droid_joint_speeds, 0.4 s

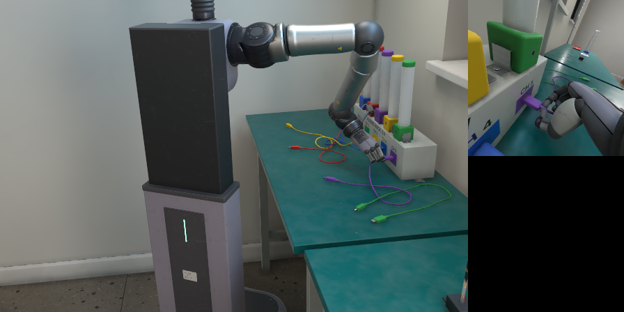R joints 124 76 -3 115 52 83 34, 225 -482 38, 22 -49 -85, -87 -49 5, 0, tips 14 30 90, 16 45 92, 6 36 56, -8 34 50. Torso joints 817. Base. Camera -1225 -650 653, 84 38 -38, 39 -92 -5

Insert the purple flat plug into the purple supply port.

[0.01, 0.00, -0.01, -0.05, 0.01, -0.03, -0.05, 1.00, 0.000, 0.000, 0.000, 0.000, 0.000, 0.000, 0.000, 0.003, -0.009, 0.000, 0.003, -0.008, 0.000, -0.001, 0.001, -0.001]
